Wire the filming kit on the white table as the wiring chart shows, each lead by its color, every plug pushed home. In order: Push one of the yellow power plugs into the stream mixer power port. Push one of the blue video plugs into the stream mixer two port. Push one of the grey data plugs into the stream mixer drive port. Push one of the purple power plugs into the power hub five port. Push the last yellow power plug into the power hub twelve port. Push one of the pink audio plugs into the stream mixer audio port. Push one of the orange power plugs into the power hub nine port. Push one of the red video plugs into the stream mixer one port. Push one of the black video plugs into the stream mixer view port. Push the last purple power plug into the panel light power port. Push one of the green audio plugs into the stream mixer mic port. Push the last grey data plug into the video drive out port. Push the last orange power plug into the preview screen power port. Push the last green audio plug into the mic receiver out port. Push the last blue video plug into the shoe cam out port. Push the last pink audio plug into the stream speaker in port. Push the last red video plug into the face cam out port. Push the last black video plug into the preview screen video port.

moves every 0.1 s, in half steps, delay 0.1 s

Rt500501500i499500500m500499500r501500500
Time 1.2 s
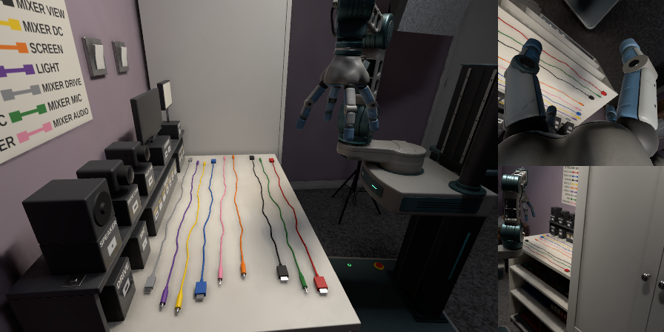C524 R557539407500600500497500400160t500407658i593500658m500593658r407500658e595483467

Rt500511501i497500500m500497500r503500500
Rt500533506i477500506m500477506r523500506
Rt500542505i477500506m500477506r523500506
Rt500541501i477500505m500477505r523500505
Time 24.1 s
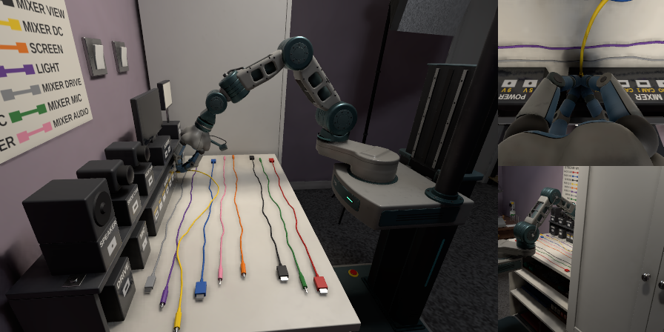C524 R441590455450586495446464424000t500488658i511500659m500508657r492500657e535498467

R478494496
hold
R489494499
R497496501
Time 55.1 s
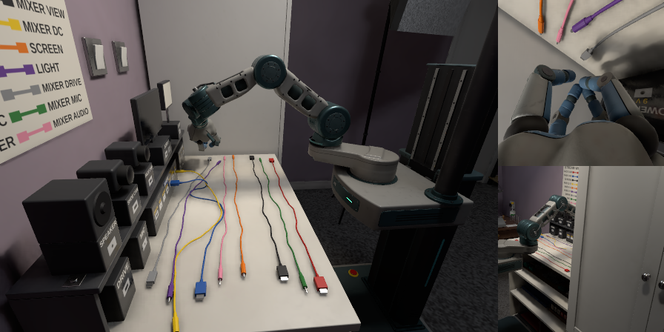C524 R453587506495574567400491503020t500474658i509500656m500513659r491500656e514511455

R500566500
R501536498
R501522498
R500520500
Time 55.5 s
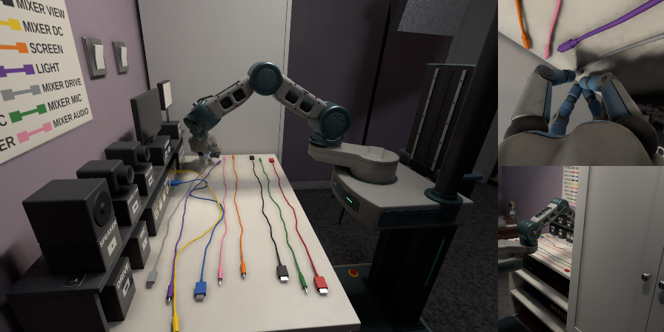C524 R453599506495574567400491503020t500474658i509500656m500513659r491500656e512516455

R500512500
hold
R500500500
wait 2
Rt500505500i498500501m500492498r502500501
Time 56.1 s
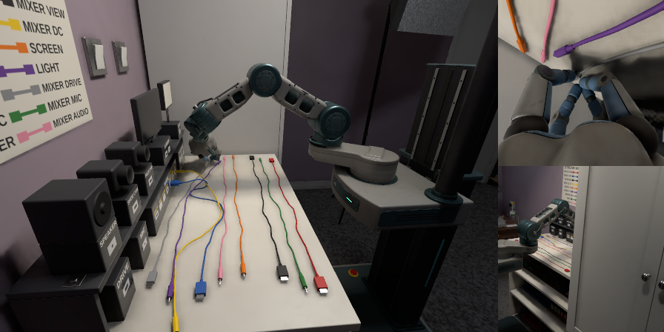C524 R453601506495574567400491503020t500474658i509500656m500513659r491500656e511517455

hold
Rt500506500i497500501r503500501
Rt500506500
Rt500506500
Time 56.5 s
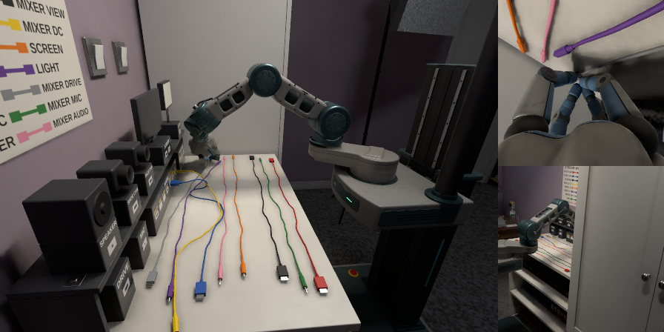C524 R453601506495574567400491503015t500479658i509500658m500513661r491500658e511517455

Rt500507496i488500493m500482490r512500493
Rt500521487i469500477m500462473r531500477
Rt500532477i455500457m500448453r545500457
Rt500534476i454500454m500448450r546500455
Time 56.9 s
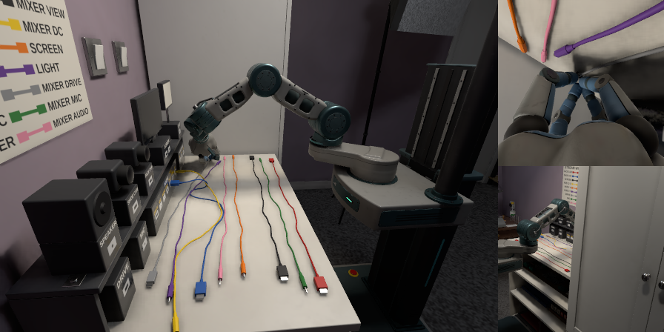C524 R453601506495574567400491503013t500479658i508500658m500511660r493500658e511517455

Rt500530481i459500464m500454460r540500465
Rt500525485i465500472m500460468r533500473
R500500500t500519489i472500480m500467477r526500481
R500494500t500518490i474500481m500468478r525500482
